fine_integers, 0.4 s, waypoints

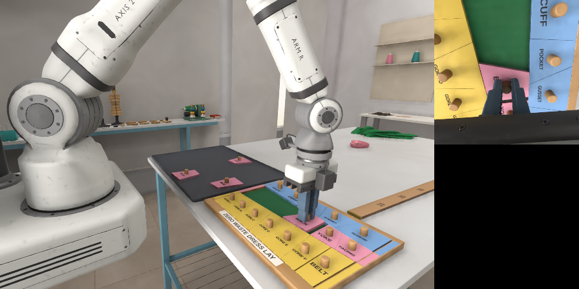R 484 -227 33, 0 1 -100, 100 -10 0, 12. Base. Camera 54 -505 318, 54 80 -25, 83 -56 0
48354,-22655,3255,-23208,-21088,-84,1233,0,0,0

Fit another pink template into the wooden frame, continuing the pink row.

48254,-23438,2910,-23201,-21096,-88,33,-22,0,0
